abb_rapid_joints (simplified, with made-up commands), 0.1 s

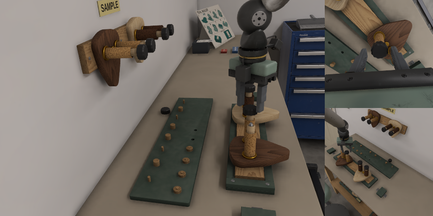R joints 8 9 20 128 -4 43 143, 401 71 165, 0 0 -100, -79 62 0, 50. Torso joints 585. Base. Camera 430 763 482, 27 -87 -42, -96 -26 -9
MoveAbsJ [7.7,9.2,20.1,128.3,-4.3,43.3,143.2], v10, fine, tool0;
g_MoveTo 50.2;
Set_torso [584.9];
Set_base [0.0,0.0,0.0];

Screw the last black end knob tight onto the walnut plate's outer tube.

MoveAbsJ [11.1,9.2,20.2,125.4,-2.7,46.0,128.3], v150, fine, tool0;
Set_base [0.0,-0.2,0.0];
